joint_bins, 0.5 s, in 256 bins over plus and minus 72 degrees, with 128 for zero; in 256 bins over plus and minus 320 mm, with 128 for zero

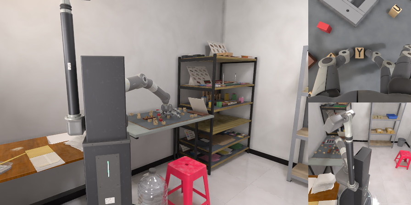R joints 35 77 -18 45 42 32 33, 763 -579 39, 55 -29 -78, -41 -91 5, 33, tips 0 -30 176, 30 121 160, 0 27 178, -30 120 161. Torso joints 743. Base. Camera -1024 -47 491, 96 -21 -17, -21 -98 -1

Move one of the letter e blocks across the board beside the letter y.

125 120 130 136 127 128 125 56 128 128 128 128 128 127 128 128 128 128 129 127 128 128 128 128
